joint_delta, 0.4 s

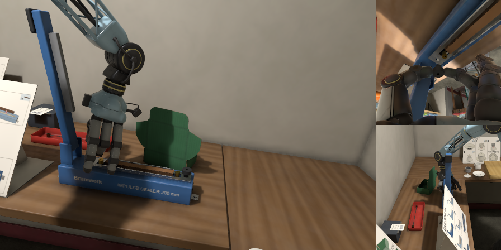R joints -34 43 -38 102 39 64 100, 653 128 105, -25 16 -95, -54 -84 0, 21, tips 0 -23 157, 30 95 177, 0 21 160, -30 95 176. Torso joints 475. Camera 201 -344 437, 87 36 -34, 43 -90 12

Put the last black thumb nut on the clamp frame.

R503507505502505492495485t500506498i500500500m500489495r500500500
